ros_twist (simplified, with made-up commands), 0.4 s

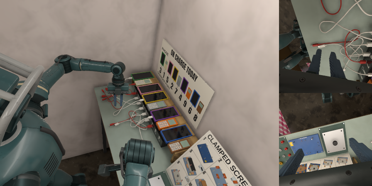R 362 -206 268, 0 0 -100, 0 100 0, 110. L 446 300 117, -6 -26 -96, 96 -28 1, 21. Base. Camera 257 -405 866, 30 68 -67, 94 -33 9

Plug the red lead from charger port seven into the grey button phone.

right_twist: {linear: {x: 0.000, y: 0.000, z: 0.000}, angular: {x: 0.00, y: 0.00, z: 0.00}}
right_gripper: {position: 0.110}
left_twist: {linear: {x: -0.096, y: -0.095, z: -0.071}, angular: {x: 0.05, y: -0.02, z: -1.79}}
left_gripper: {position: 0.021}
cmd_vel: {linear: {x: 0.000, y: 0.000}, angular: {z: 0.000}}
